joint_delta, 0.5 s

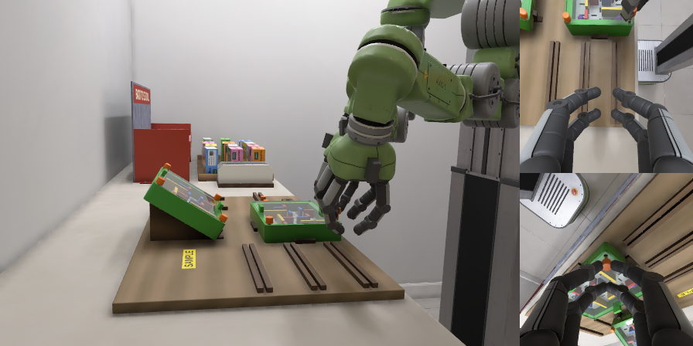R joints -57 16 43 54 100 153 121, 405 183 91, 19 -18 -97, 70 71 0, 8, tips 18 -11 146, 18 13 146, -18 5 145, -18 -5 145. L joints 38 -6 90 16 86 -153 32, 445 377 108, 0 -42 -91, -100 0 -1, 16, tips 18 16 146, 18 -16 146, -18 -16 146, -18 15 147. Torso joints 761. Base. Camera 683 1002 277, -15 -98 -15, -99 15 2

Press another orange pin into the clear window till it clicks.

R500502477513517482518492t500515493i500476488m500480489r500520489 L500500498502499501499499t500500500i500500500m500500500r500500500 B500500500
